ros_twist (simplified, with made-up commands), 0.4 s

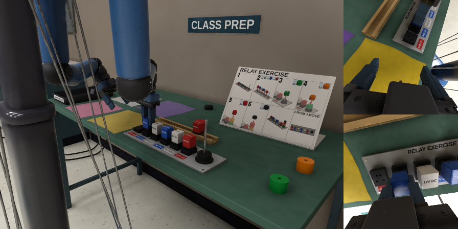R 341 43 71, 0 0 -100, 0 -100 0, 33. L 333 243 107, 17 -65 -74, -97 -26 0, 94. Base. Camera -299 -753 436, 66 68 -31, 72 -70 1

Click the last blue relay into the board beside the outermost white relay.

right_twist: {linear: {x: -0.001, y: 0.000, z: -0.012}, angular: {x: 0.00, y: 0.00, z: 0.00}}
right_gripper: {position: 0.000}
left_twist: {linear: {x: 0.000, y: 0.000, z: 0.000}, angular: {x: 0.00, y: 0.00, z: 0.00}}
left_gripper: {position: 0.094}
cmd_vel: {linear: {x: 0.000, y: 0.000}, angular: {z: 0.000}}
